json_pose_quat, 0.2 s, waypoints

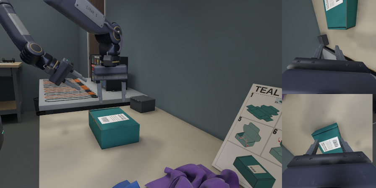R 533 -90 181, 6 0 -100, -95 31 -6, 70. L 469 157 197, 82 -2 -58, -55 27 -79, 40. Base. Camera 321 -686 350, 47 85 -23, 88 -47 4
{"right": {"position": [0.533, -0.090, 0.181], "rotation": [0.026, -0.587, 0.809, -0.019], "gripper": 0.070}, "left": {"position": [0.469, 0.157, 0.197], "rotation": [0.362, -0.533, 0.710, -0.285], "gripper": 0.040}, "base": [0.000, 0.000, 0.000]}

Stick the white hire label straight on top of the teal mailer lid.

{"right": {"position": [0.510, -0.128, 0.204], "rotation": [0.030, -0.522, 0.852, -0.021]}}
